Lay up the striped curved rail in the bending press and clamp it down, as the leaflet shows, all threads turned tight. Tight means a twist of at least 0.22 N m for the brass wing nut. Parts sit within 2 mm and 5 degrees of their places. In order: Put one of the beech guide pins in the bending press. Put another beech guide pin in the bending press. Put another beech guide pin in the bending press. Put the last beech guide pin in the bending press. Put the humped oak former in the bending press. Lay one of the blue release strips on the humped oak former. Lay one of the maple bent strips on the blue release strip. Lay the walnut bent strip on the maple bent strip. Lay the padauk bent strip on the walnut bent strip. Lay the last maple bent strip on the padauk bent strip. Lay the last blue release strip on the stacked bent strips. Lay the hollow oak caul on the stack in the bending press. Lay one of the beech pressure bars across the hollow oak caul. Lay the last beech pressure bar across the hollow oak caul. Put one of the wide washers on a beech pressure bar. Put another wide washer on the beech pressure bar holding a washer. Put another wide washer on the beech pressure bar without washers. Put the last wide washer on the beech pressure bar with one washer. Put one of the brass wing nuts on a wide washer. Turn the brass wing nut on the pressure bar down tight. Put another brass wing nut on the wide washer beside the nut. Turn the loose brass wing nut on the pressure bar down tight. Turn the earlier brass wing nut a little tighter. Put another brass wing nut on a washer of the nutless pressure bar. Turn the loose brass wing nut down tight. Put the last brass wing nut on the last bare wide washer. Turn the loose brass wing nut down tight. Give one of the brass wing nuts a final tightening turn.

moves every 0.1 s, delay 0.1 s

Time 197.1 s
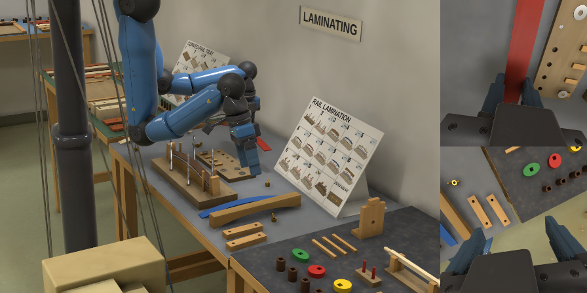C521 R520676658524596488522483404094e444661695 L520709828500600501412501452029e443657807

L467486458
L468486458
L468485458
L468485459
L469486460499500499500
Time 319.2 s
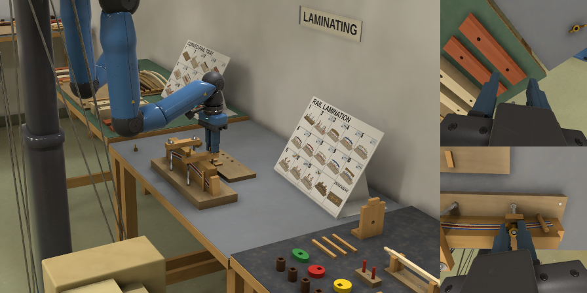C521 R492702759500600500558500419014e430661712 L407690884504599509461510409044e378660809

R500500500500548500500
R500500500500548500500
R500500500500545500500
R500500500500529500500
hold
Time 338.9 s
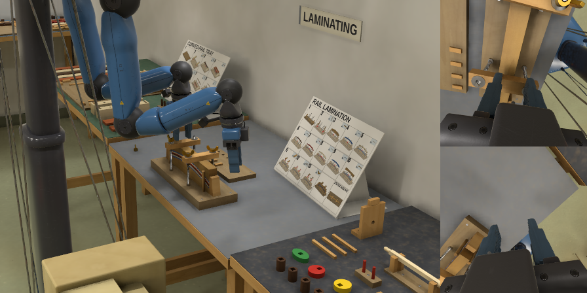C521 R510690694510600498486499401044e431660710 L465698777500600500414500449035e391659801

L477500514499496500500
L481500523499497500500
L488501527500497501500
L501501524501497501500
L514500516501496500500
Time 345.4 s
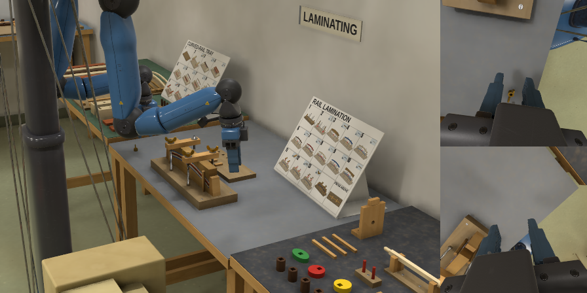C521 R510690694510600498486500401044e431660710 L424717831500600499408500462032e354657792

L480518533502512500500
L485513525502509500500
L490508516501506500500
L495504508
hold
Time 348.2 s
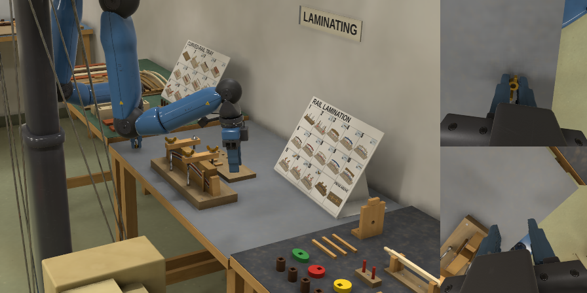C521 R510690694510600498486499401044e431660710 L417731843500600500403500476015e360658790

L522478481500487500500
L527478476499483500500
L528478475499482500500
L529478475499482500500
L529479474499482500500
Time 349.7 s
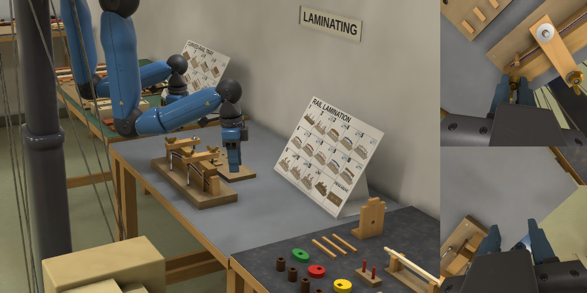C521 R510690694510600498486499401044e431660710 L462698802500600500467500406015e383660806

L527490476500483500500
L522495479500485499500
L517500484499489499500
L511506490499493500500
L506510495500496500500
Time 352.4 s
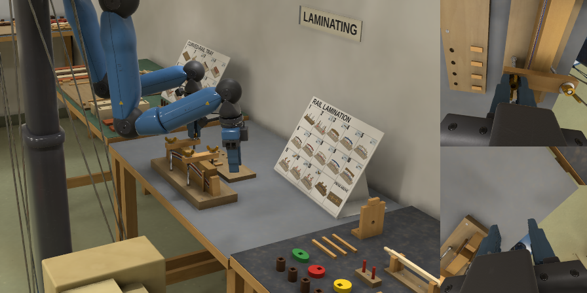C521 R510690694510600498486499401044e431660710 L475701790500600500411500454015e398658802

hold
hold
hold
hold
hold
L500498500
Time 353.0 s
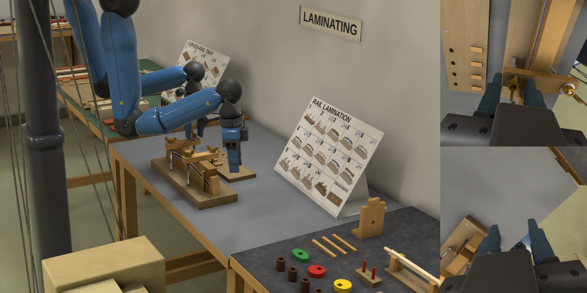C521 R510690694510600498486499401044e431660710 L475701790500600500411500454036e398658802

L500494500
L500490502
L499493513500498500500
L499498524500495500500
L506500523500494500500
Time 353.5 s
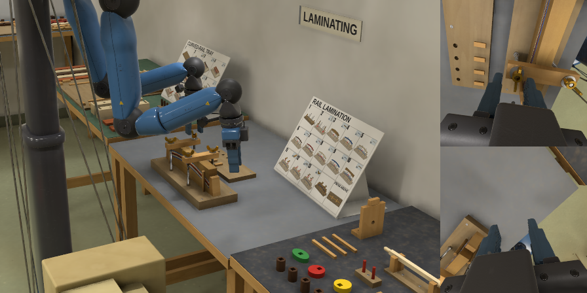C521 R510690694510600498486500401044e431660710 L475698794500600500412500452036e398658803

L514500515500494500500
L520500501500494500500
L522500488500494500500
L518500479500494500500
L512499475500494499500
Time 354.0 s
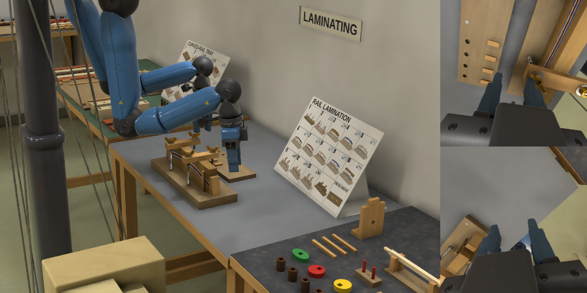C521 R510690694510599498486499401044e431660710 L483698796500600500418500442036e405656803

L499500478500494499500
L485500485500494500500
L477500498500494500500
L475500510500494500500
L477500520499494500500
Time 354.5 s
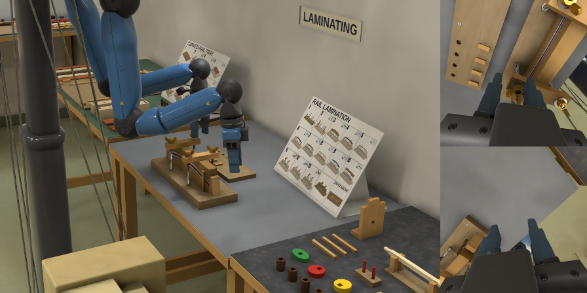C521 R510690694510600498486499401044e431660710 L479698789501600500425501433036e403656801

L483501525500494501500
L497501523500494501500
L510500518500494500500
L520500506500494500500
L525500494501494500500
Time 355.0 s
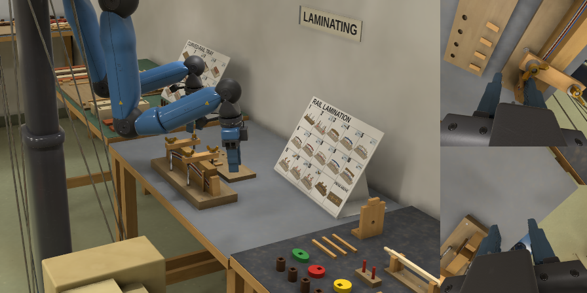C521 R510690694510599498486499401044e431660710 L476699799500600499434499425036e398658804

L523500485501494500500
L518499479500494499500
L505499479500494499500
L491499483500494499500
L480500492499494500500
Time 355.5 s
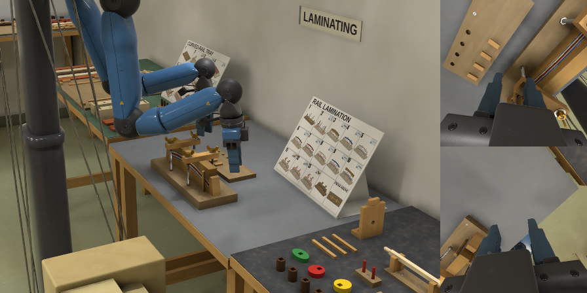C521 R510690694510600498486499401044e431660710 L484699791500600500443500418035e407655802

L473500503499494500500
L473500513500495500500
L477501520500495501500
L490501521500494500500
L504500519500494500500
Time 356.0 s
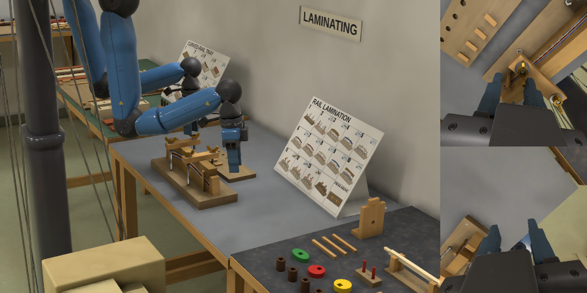C521 R510690694510600498486500401044e431660710 L472699796500600500452500412036e395658804

L517500511501494500500
L526500502501494500500
L526500492500494500500
L524499485500494499500
L510500481500494500500
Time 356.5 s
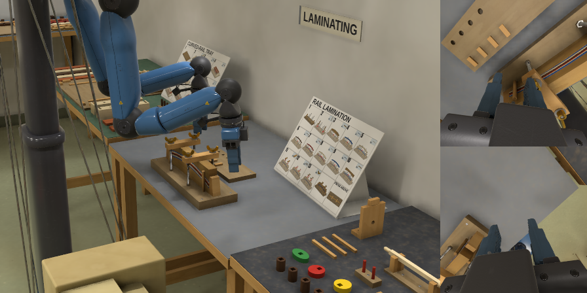C521 R510690694510599498486499401044e431660710 L482699797500600500463500407036e403657804

L496500481500494500500
L482500487500494499500
L473500495500494499500
L470500505499494500500
L472500513499494501500
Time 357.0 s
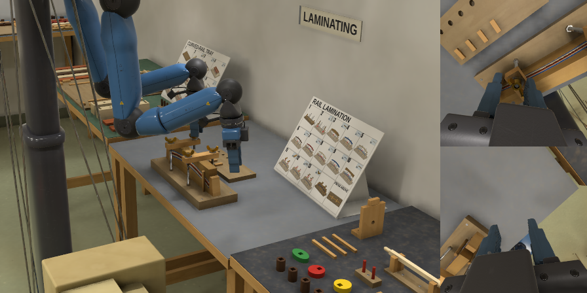C521 R510690694510600498486499401044e431660710 L476699791501600500474500404036e400657802

L485500518500494500500
L499501520500494500500
L514501515500494501500
L524500507500494500500
L528500499501494500500
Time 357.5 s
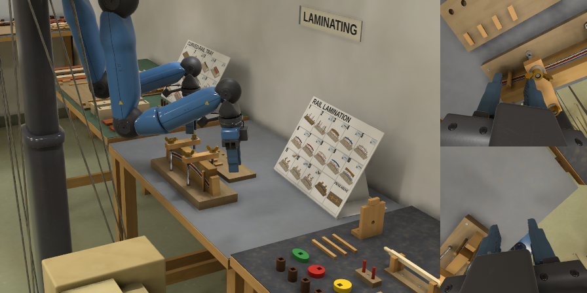C521 R510690694510599498486500401044e431660710 L474699799500600499485499401036e395659804

L527499492501494499500
L515499484500494500500
L501500481500494500500
L487499483500494499500
L477499488499495499509
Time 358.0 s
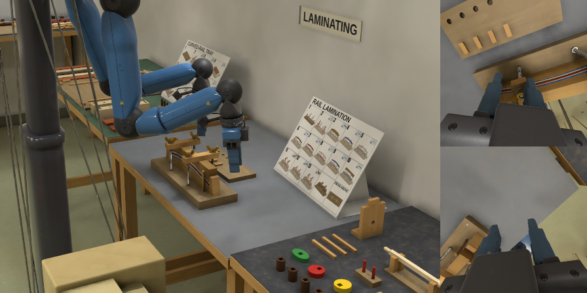C521 R510690694510600498486499401044e431660710 L481699793499600501497501400035e404656803

L482500491499497500500
L491501494
L498503497
L500506499
L501506500
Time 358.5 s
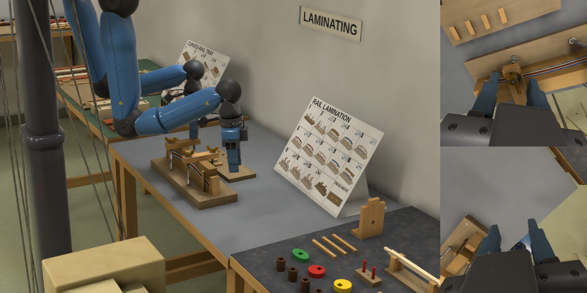C521 R510690694510599498486500401044e431660710 L475700790500600500501500400044e398658802

L501504500
hold
hold
L499499500500500500460
L500500500500500500460
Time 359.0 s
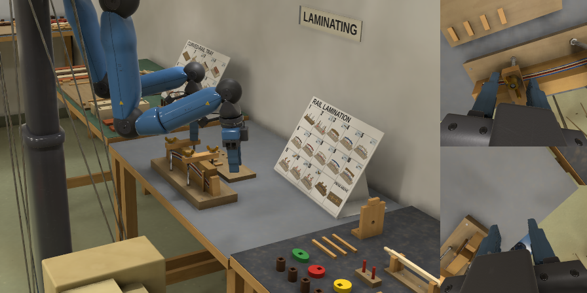C521 R510690694510600498486499401044e431660710 L475702790500600500500500400044e398658802

L500500500500500500460
hold
L500500500500500500466
hold
hold
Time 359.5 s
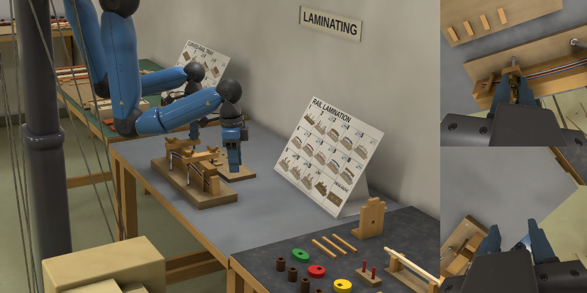C521 R510690694510600498486499401044e431660710 L475702790499600500501500400014e398658802

hold
L500500500500503499500
L500500500500517499500
L500500500500532500500
L500500500500539500500
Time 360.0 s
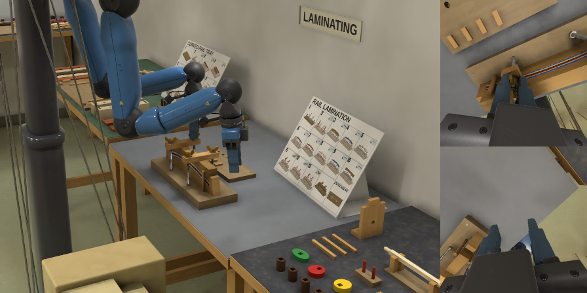C521 R510690694510600498486499401044e431660710 L475702790500600500482500402014e398658802

L500500500500537499500
L500500500500523499500
hold
L500499500500501500500
hold
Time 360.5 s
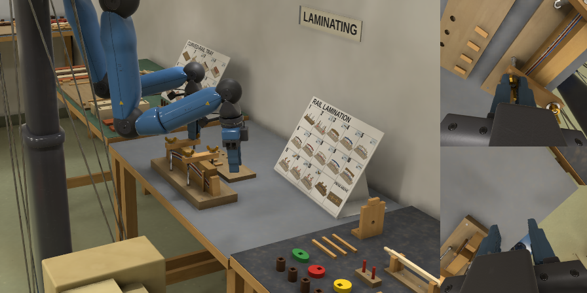C521 R510690694510600498486499401044e431660710 L475702790500600500442500418014e398658802

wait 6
L499499500500520500500
L499499500500541500500
L499499500500547500500
L499499500500547500500
L500499500500548500500
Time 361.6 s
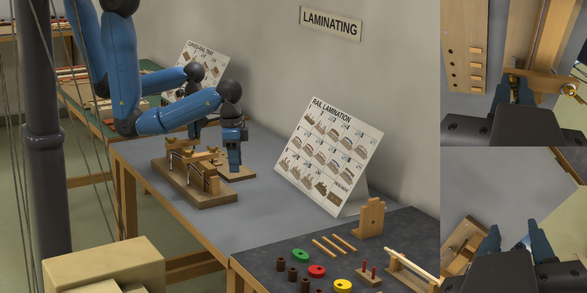C521 R510690694510600498486499401044e431660710 L475702790500600500407500463014e398658802

L500499500500545500500
L500499500500528500500
hold
hold
hold
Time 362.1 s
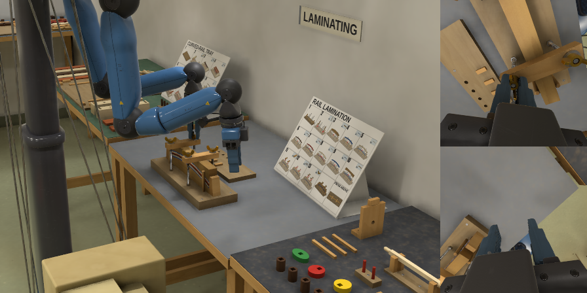C521 R510690694510600498486499401044e431660710 L475702790500600500401500514014e398658802

L500499500500516500500
L500499500500532500500
L500499500500537500500
L500499500500537500500
L500499500500537500500
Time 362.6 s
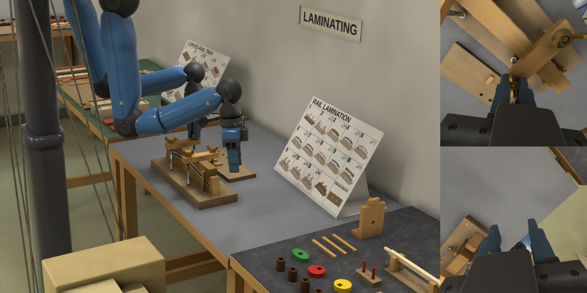C521 R510690694510600498486499401044e431660710 L475702790500600500416499554014e398658802

L500499500499534500500
L500499500499522500500
hold
L500499500500504500500
hold
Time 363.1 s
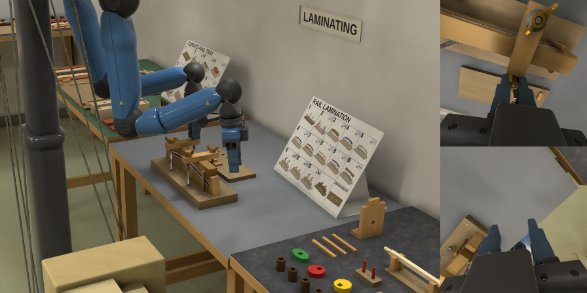C521 R510690694510600498486499401044e431660710 L475702790500600500442500581014e398658802

hold
L500499500500519500500
L500499500500532500500
L500499500500524500500
hold
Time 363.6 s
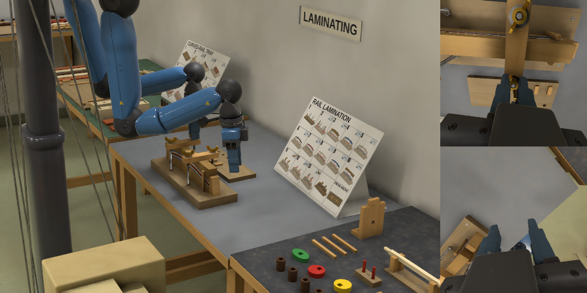C521 R510690694510600498486499401044e431660710 L475702790500600500466500594014e398658802

hold
hold
L500499500500503500530
hold
hold
hold
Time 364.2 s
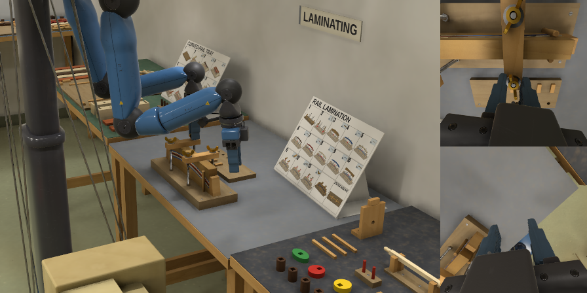C521 R510690694510600498486499401044e431660710 L475702790500600500470500595030e398658802

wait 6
L499500500
hold
hold
L500500500
hold
L500499500
L499493500500498500500
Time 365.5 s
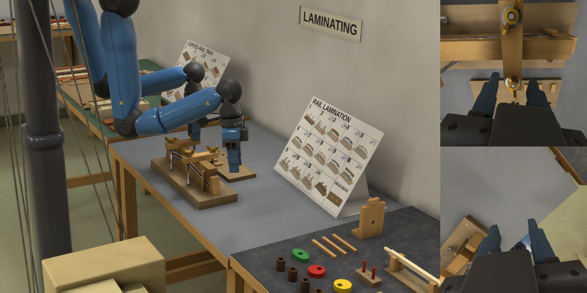C521 R510690694510600498486499401044e431660710 L475702790500600500471500596044e398658802

L499488500500495500500
L498488499500491499500
L497490498500488500500
L496493498500485500500
L495495498500482500500
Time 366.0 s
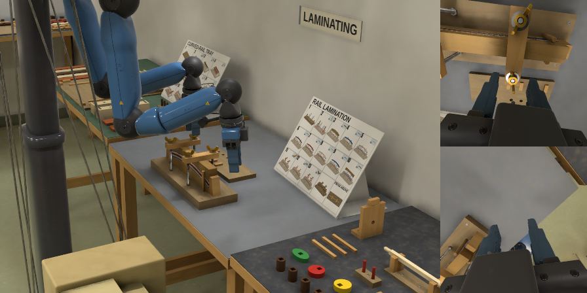C521 R510690694510600498486499401044e431660710 L474697789500600500456500590044e398658802

L495496497500481500500
L496496497500482500500
L495496498500482500500
L495496498500482500500
L496496497499482499500
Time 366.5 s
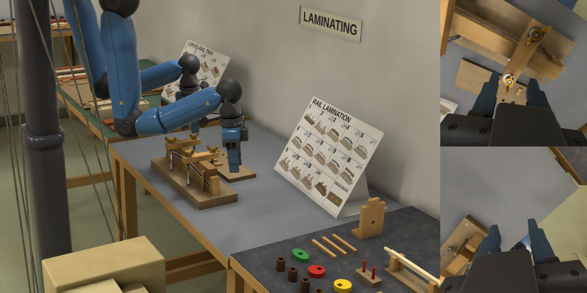C521 R510690694510600498486499401044e431660710 L472694788500600500427500569044e396658802

L497496497499482497500
L496497497499483497500
L496497498499483497500
L496497498498482498500
L496497497498482499500
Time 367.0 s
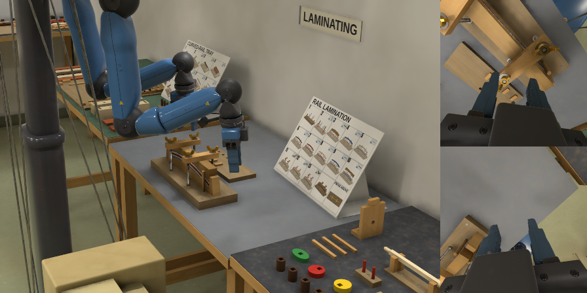C521 R510690694510600498486499401044e431660710 L469692786506600499408505540044e392659802

L496497497499482499500
L496497498499482499500
L496498498498483500500
L495499497498483500500
L495499497498482500500
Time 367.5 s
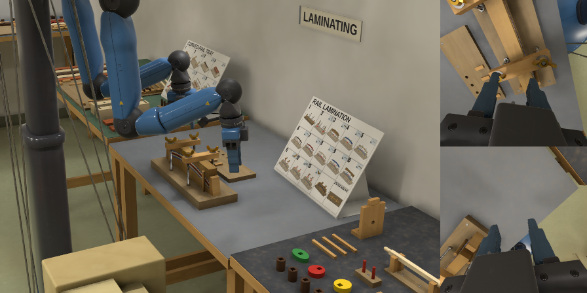C521 R510690694510600498486499401044e431660710 L467691785507600498400507506044e390659803

L496500498499482500500
L496500498499482500500
L495500497498482500500
L495500497498482501500
L496500498499482501500
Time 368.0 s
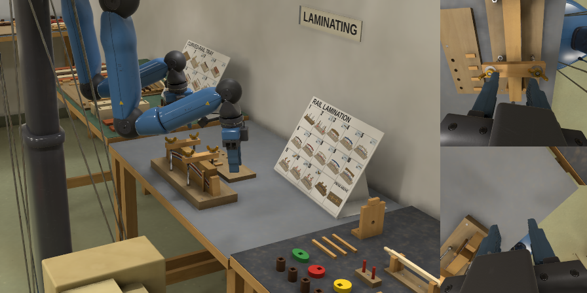C521 R510690694510600498486499401044e431660710 L465691784508600498405507470044e387660803

L496499498499482500500
L495500497498482500500
L495500497498482501500
L495500498498482501500
L496500498499482500500
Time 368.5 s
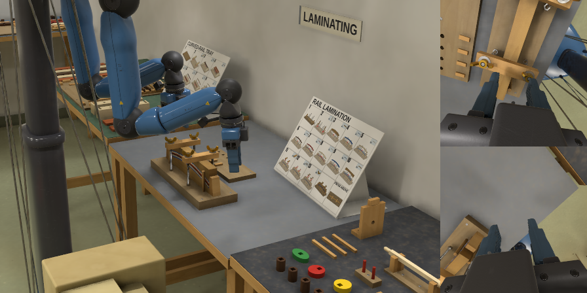C521 R510690694510600498486499401044e431660710 L462691782508600498421505439044e386660803

L496500498499483500500
L495500497498482501500
L495501497498482501500
L496501498499482500500
L496502498499482500500
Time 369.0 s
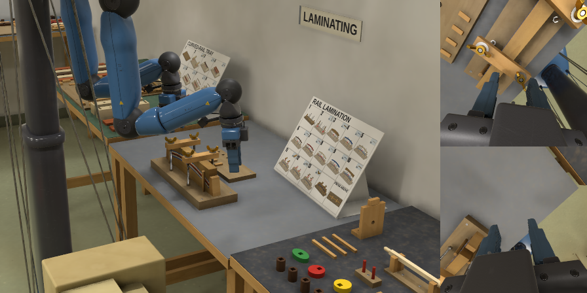C521 R510690694510600498486499401044e431660710 L460691781508600498447502415044e383660804

L495504497499483502500
L495506498499483503500
L495508498499482503500
L494509498500483504500
L495511498501485504500
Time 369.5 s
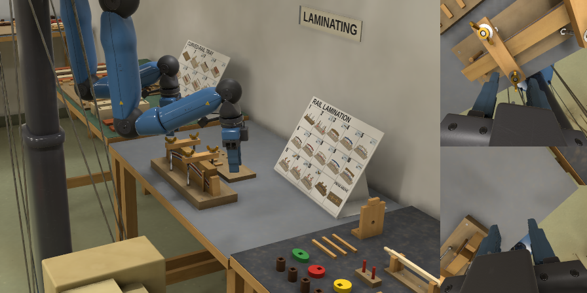C521 R510690694510600498486499401044e431660710 L457695780503600499482499402044e382660804

L496512498501487503500
L497513499500491502500
L498513500500495501500
L499508500
hold
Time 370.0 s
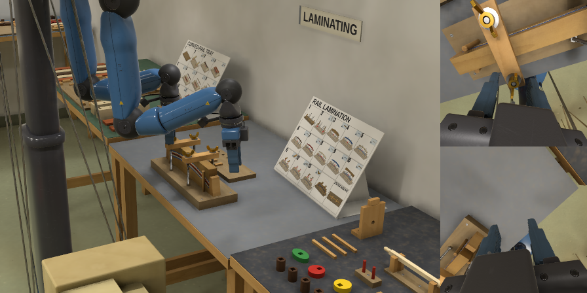C521 R510690694510600498486499401044e431660710 L455702779500600500497500400044e382660804

hold
L500500500500500500460
L500500500500500500460
L500500500500500500460
L500500500500500500463
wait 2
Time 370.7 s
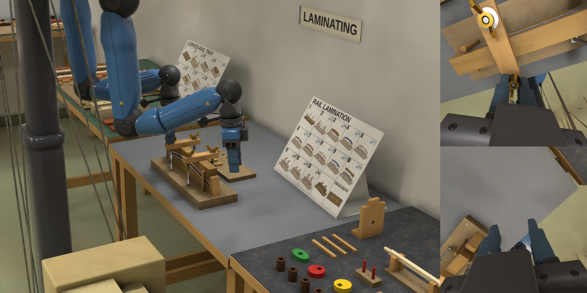C521 R510690694510600498486499401044e431660710 L455702779500600500497500400015e382660804

L500499500500503500500
L500499500500518500500
L500500500500534500500
L500500500500541500500
L500500500500539500500
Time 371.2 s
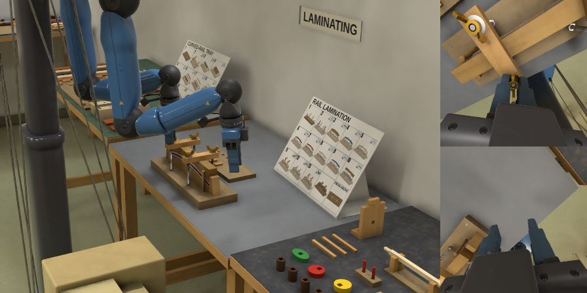C521 R510690694510600498486499401044e431660710 L455702779500600500470500404014e382660804

L500500500500525500500
hold
hold
hold
L500500500500518500500
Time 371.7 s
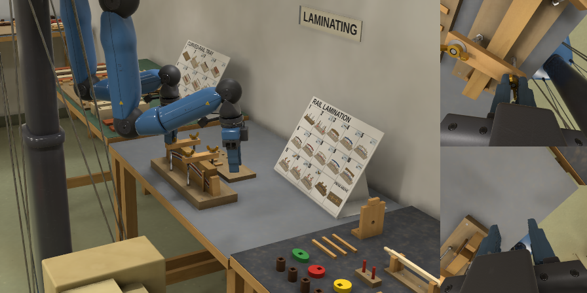C521 R510690694510600498486499401044e431660710 L455702779500600500438500421014e382660804

L500500500500532500500
L500500500499522500500
L500500500499508500500
hold
hold
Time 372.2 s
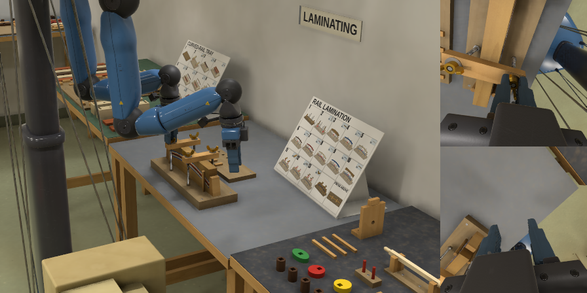C521 R510690694510600498486499401044e431660710 L456702779500600500418500443014e382660804

L500500500500518500500
L500500500500532500500
L499500500500523500500
L499500500500509500500
hold
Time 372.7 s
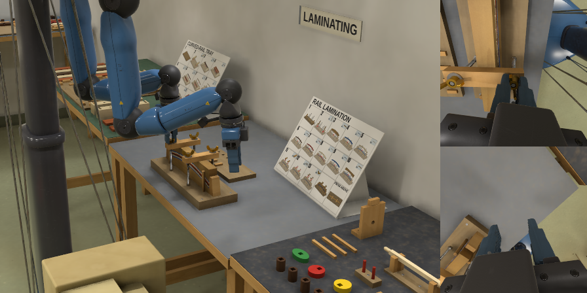C521 R510690694510600498486499401044e431660710 L456702779500600500405500468014e382660804

hold
L499500500500519500500
L499500500500532500500
L499500500500523500500
L499500500500510500500
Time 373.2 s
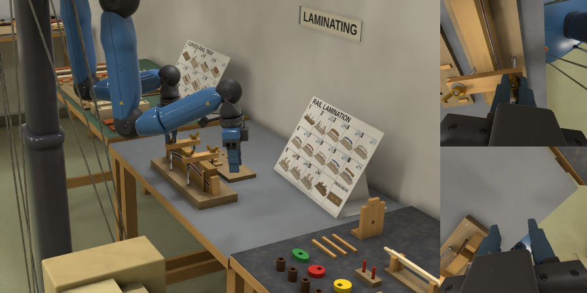C521 R510690694510600498486499401044e431660710 L456702779500600500400500495014e381660804

hold
hold
L499500500500502500530
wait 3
L499500500500502501500
hold
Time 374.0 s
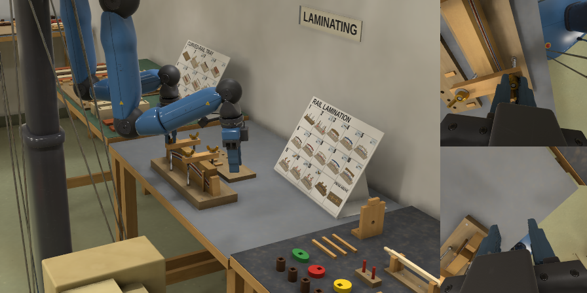C521 R510690694510600498486499401044e431660710 L456702779500600500400500499014e381660804

hold
hold
hold
hold
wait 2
L500491502
